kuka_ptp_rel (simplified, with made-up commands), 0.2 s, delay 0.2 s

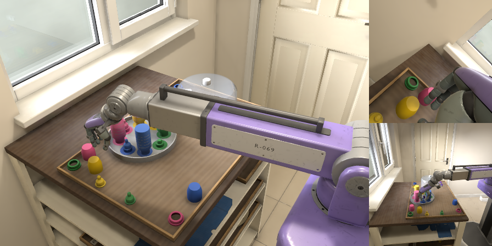R joints -12 91 127 -6 -53 8, 758 146 133, 1 -1 -100, 100 9 1, 24, tips 15 28 122, 21 67 123, 4 67 123, -13 68 120, -27 70 108. Torso joints 688. Base. Camera 37 669 856, 47 -64 -61, -82 -57 -3

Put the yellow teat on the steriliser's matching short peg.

PTP_REL {A1 -1.57, A2 -1.81, A3 -0.2, A4 -2.09, A5 0.99, A6 4.32}
GRIP(23.9)
